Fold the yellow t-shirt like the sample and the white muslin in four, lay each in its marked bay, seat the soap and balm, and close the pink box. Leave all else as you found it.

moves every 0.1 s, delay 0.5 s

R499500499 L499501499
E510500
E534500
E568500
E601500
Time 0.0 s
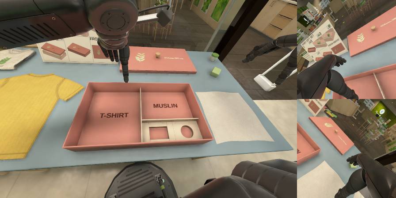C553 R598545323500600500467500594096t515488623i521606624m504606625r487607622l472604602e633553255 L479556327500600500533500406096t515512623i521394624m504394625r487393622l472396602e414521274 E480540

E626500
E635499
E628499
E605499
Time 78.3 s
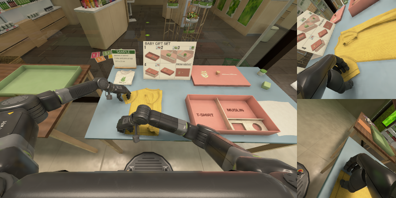C553 R465649304500600500400500506031t514524625i521570625m504570625r487571621l472573609e562617286 L453649365500600500411500454032t515477625i521429625m504429625r487429622l473428609e390576296 E500552

L500504499
hold
Lm500499501
hold
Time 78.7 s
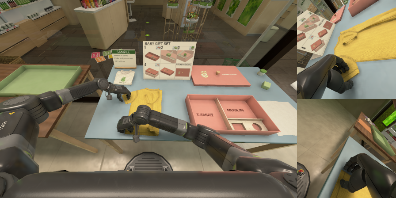C553 R465650305500600499400500507031t514524625i521570625m504570625r487571621l472573609e562617286 L453650366500600501411500454032t515477625i521430625m504430625r487429622l473428609e390576296 E500552

Lt500500499i499498500
Rt501502500i500497500m500497500r500497500l500497500 Lt500496500i500502501m500502501r500503500l500503500
Rt500505500i500495500m500495500r500495500l500495500 Lt500494500i500504500m500504500r500505500l500505500
Rm500495500r500495500l500495500 Lt500495500i500504500m500505500r500505500l500505500
Ri500495500m500495500r500495500l500495500 Lt500495500i500506500m500505500r500505500l500505500
R500504500t500505500i500495500m500495500r500495500l500494500 Lt500496500m500505500r500505500l500505500
Rt500505500i500495500m500495500r500495500l501494500 Lt500496500i500505500m500505500r500505500l500506500
Rt500506500i500495500m500495500r500495500l501494500 L498505499t500495500i500506500m500505500r500505500l500506500
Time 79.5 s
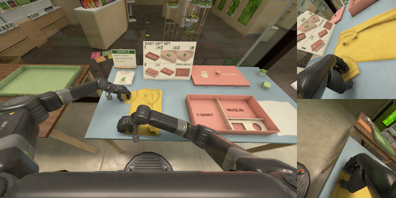C553 R464650305500600500400500506030t515524624i521568625m504569625r487570621l472571609e562617287 L453649366500600501411501454029t515475624i521431626m504431625r487430622l472429609e390576296 E500552

Rt501506500i500495500m500495500r500495500l500494500 Lt500495500i500506500m500505500r500505500l500506500
R500503500t501507500i500495500m500494500r500495500l500494500 Lt500495500i500506500m500505500r500505500l500506500
Rt501507500i500495500m500494500r500495500l500494500 Lt500495500i500507500m500505500r500505500l500506500
Rt500507500i500494500m500494500r500495500l500494500 Lt500495500i500507500m500505500r500506500l500506500
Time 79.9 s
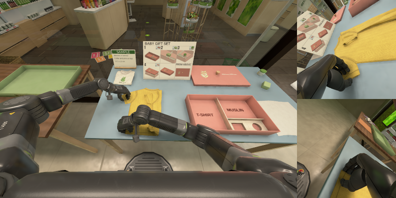C553 R464650305500600499400500506020t515527625i521562625m504562625r487563622l472564609e562617287 L453649366500600501411501454017t515469625i521437626m504438625r487437622l472436609e390576297 E500552

R501504499t500508499i500494499m500494499r500495500l500494500 Lt500494500i500508499m500505500r500506500l501506500
Rt500509499i500494499m500494500r500495500 Lt500493500i500508498m500505500r500506500
Rt501507499m500497500r500494500 Lt500492499m500506500r500505500
R500504500t502516495i499492497m501496498 Lt500496499i499504499m500504500
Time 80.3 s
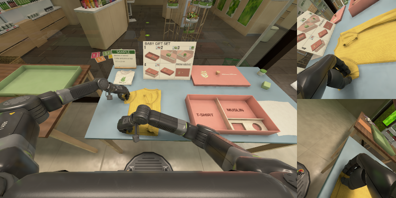C553 R464650305500600499400500507008t515532625i521556626m504555626r487557622l472556610e562617287 L453649366501600501411501454006t515464625i521443626m504443625r487443622l472444610e390576297 E500552

Rt503529488i498485494m501492495 L499505499t502484494i499509496m500504497
Rt505537482i498481491m501489494 Lt503472488i498515493m501507495
Lt505464483i497520491m501509495
L499504499i497517492
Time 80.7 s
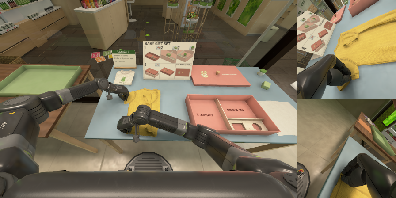C553 R464650305500600500400500506000t514536626i521551626m504550626r487550622l472550610e562617287 L453649366500600501411501454000t515461626i522449626m504448626r487451622l473450610e390576297 E500552

Rt505536483
Lt505471485
hold
hold
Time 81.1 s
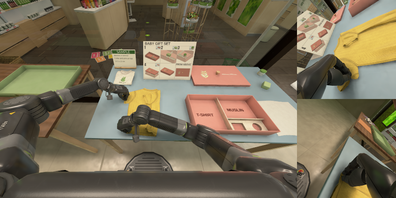C553 R464650305500600499400500506000t514537625i520551626m504550626r487547622l472549610e562617287 L453649366500600501411501454000t515457625i522453624m504449625r487453622l473451610e390576297 E500552

hold
R502503500500500502500 L501501499499501501500
R502501500500500504500 L503498499499502502500
R503500499501500506500 L505495499499503502500
R503499499501501507500 L506492499499504502500
R503498499500501507500 L507490499500505502500
R503497500500500507500 L508489499500505503500
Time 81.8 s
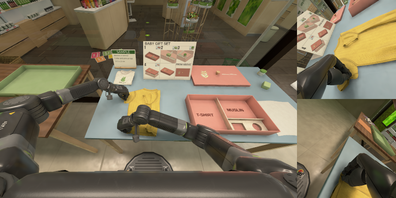C553 R464650305500600500400500506000t514537625i521551626m503550626r487547622l472549610e562617287 L453649366500600501411500454000t513453624i522453625m504449626r487453622l473451610e390576297 E500552

R503496500500499508500 L510489499499506503500
R504496499500500509500 L511490499499506503500
R506497499500500510500 L512490499499507503500
R506496499500500511500 L513490499499508503500
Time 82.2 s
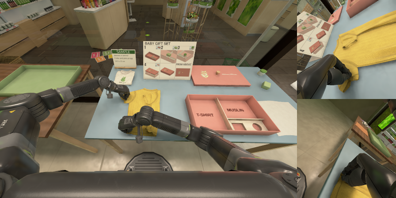C553 R465649304491600500401491507000t514537625i521551626m503550626r487547622l472549610e567618283 L455646365497600500409497459000t513453624i522453625m504449626r487453622l473451610e391574298 E500552

R507496500501500511500 L515490499499509503500
R508495500501500512500 L517491499499509504500
R509496499500500512500 L519491499499510504500
R510497499500500511500 L519493498499510504500
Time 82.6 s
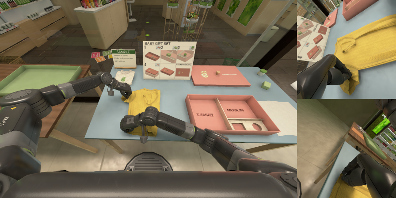C553 R466647304479598500402479507000t514537625i521551626m503550626r487547622l472549610e572619280 L459642365493600499406493467000t513453624i522453625m504449626r487453622l473451610e394572301 E500552

R511498499500500510500 L520494498499510505500
R511498499500500510500 L522495499499511505500e523492515
R512499498500500510500 L523497499498511506500
R513500499500500509500 L523498498497511506500
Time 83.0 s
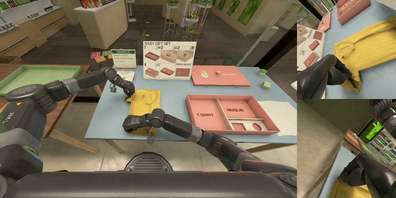C553 R468645304466594501406466506000t514537625i521551626m503550626r487547622l472549610e577619277 L464638365489599499403489477000t513453624i522453625m504449626r487453622l473451610e397571304 E500552

R512501499500500507500 L524499498497511506500
R511502499500500506500 L524500498498511505500
R510502499500500506500 L523502498498510505500
R510503499500500506500 L522505498498510505500
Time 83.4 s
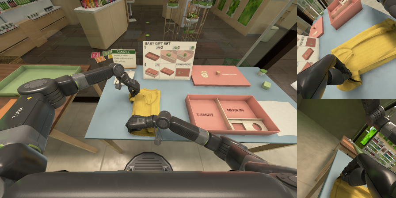C553 R472643304452587501413452507000t515538625i521551626m503549626r487547622l472549610e586618272 L473635364481598500402481494000t513453624i522453625m504449626r487453622l473451610e408568311 E500552

R509503499500500505500 L523507498497509505500
R509504499500500505500 L522508498497509505500
R508504500500500504500 L521508498498509504500
R508505499500500504500 L519509498498508504500
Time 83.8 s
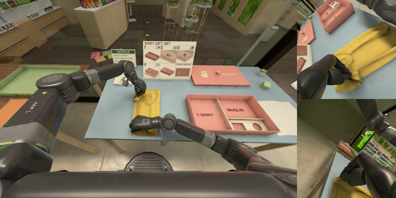C553 R476643304445583501417445507000t515538625i521551626m503549626r487547622l472549610e591617270 L481635364475597499404475507000t513453623i522453625m504449626r487453622l473451610e416567314 E500552

R507504499500500503500 L518510498498508504500
R507504498500500503500 L517510499497507504500
R507504499 L516510499498507504500
R506505499500500502500 L515510499498506503500
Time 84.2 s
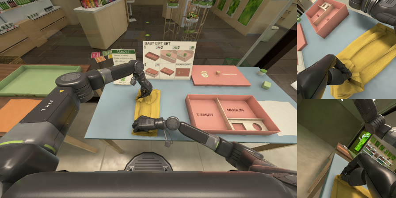C553 R479644304439579501421439507000t515538625i521551626m503549626r487547622l472549610e594617266 L489637363468595499407469520000t513453623i522453625m504449626r487453622l473451610e429568317 E500552

R505505500 L514510499498506503500
R504505499500500502500 L512511499498505503500
R505504499 L511511500498505503500
R504503499 L509509499499504502500
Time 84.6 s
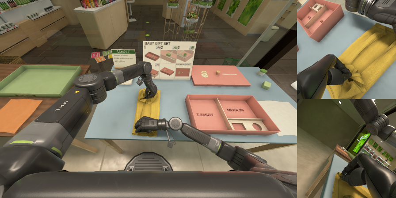C553 R482645303435576501424435507000t515538625i521551626m503549626r487547622l472549610e595618261 L497641363462593499412464532000t513453623i522453625m504449626r487453622l473451610e447571318 E500552

L507505499499503501500
R500502499 L501502500500501501500
L500501499
hold
